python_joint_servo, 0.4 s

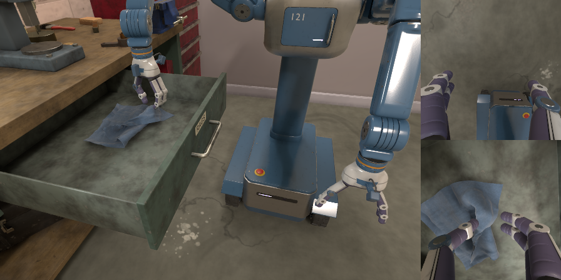R joints 157 56 105 118 58 119, 464 -445 708, 0 1 -100, 25 97 0, 38, tips 0 -30 146, 12 25 147, -12 25 147. L joints 113 -7 82 6 -26 92, 589 176 539, 5 -1 -100, 1 -100 1, 126, tips 0 75 145, 12 -74 147, -12 -74 147. Torso joints 484. Camera 1103 -30 1085, -76 -26 -59, -30 95 -3
right.servo_j([2.740, 0.969, 1.837, 2.056, 1.012, 2.079])
right.gripper.move(0.038)
right.move_thumb(0.000, -0.030, 0.146)
right.move_index(0.012, 0.025, 0.147)
right.move_middle(-0.012, 0.025, 0.147)
left.servo_j([1.970, -0.121, 1.439, 0.102, -0.461, 1.602])
left.gripper.move(0.126)
left.move_thumb(0.000, 0.075, 0.145)
left.move_index(0.012, -0.074, 0.147)
left.move_middle(-0.012, -0.074, 0.147)
torso.move(0.484)

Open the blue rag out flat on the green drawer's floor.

right.servo_j([2.741, 1.037, 1.908, 1.946, 0.999, 2.281])
right.gripper.move(0.025)
right.move_thumb(0.000, -0.023, 0.145)
right.move_index(0.012, 0.021, 0.146)
right.move_middle(-0.012, 0.021, 0.146)
